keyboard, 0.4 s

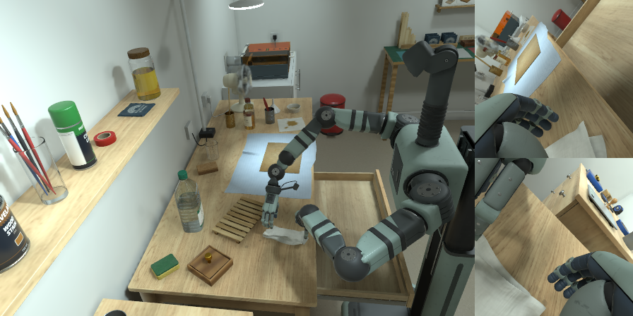R 42 1004 1050, -2 100 -4, -40 -5 -92, 53, tips 13 7 105, 18 72 106, 3 72 106, -11 72 103. L 159 1001 990, -6 100 8, -1 8 -100, 62, tips 13 -2 105, 18 -77 105, 3 -77 105, -11 -77 102. Base. Camera 1858, -6 54 84, 99 10 0

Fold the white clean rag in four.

R> a1 f8 w5 k4 j2 L> d14 f4 w7 q14 j2 z8 thumb 0 3 0 index 0 -3 0 middle 0 -3 0 ring 0 -3 0
